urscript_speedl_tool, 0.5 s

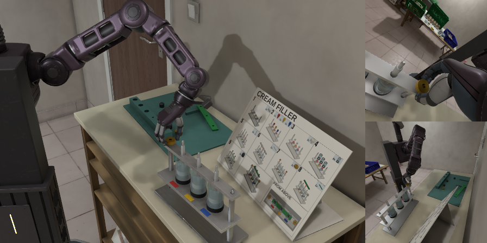R -42 662 985, 1 100 1, -90 1 -44, 30, tips 13 18 105, 20 61 105, 5 60 105, -8 33 52, -18 33 47. Base. Camera 862, 0 52 85, 100 1 0

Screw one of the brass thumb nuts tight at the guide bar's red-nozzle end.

speedl(in_tool([0.000, 0.001, -0.001, -0.01, 0.00, -2.03]), a=5)
rq_move(161)
set_thumb([0.000, 0.000, 0.000])
set_index([0.000, 0.000, 0.000])
set_middle([0.000, 0.000, 0.000])
set_ring([0.000, -0.001, 0.002])
set_little([0.001, -0.001, 0.006])
set_base([0.000, 0.000, 0.000])
